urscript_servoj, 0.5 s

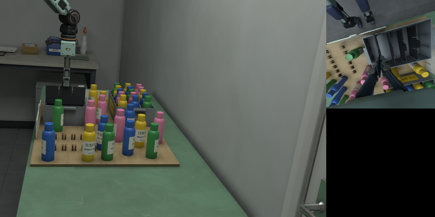R joints 2 22 32 112 -15 50 37, 426 183 194, 0 0 -100, -2 100 0, 2. Torso joints 407. Base. Camera 425 -1547 609, 24 93 -28, 97 -22 11
servoj([0.0433, 0.3898, 0.5665, 1.9515, -0.2632, 0.8773, 0.6432])
rq_move(252)
set_torso([0.407])
set_base([0.000, 0.000, 0.0000])

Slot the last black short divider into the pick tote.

servoj([-0.0154, 0.4962, 0.5034, 1.9934, -0.3436, 0.7389, 0.7090])
rq_move(255)
set_base([0.000, 0.000, 0.0001])
